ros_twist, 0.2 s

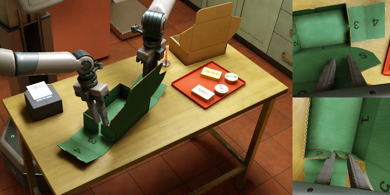R 640 -149 81, 27 8 -96, 93 21 29, 32. L 682 55 193, 1 0 -100, -20 98 -1, 30. Base. Camera 1473 -833 1148, -50 56 -66, 71 70 6

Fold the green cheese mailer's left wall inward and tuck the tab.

right_twist: {linear: {x: -0.002, y: 0.000, z: 0.002}, angular: {x: -0.01, y: 0.00, z: 0.02}}
right_gripper: {position: 0.034}
left_twist: {linear: {x: -0.124, y: 0.162, z: -0.041}, angular: {x: 0.00, y: 0.00, z: 0.00}}
left_gripper: {position: 0.030}
cmd_vel: {linear: {x: 0.000, y: 0.000}, angular: {z: 0.00}}
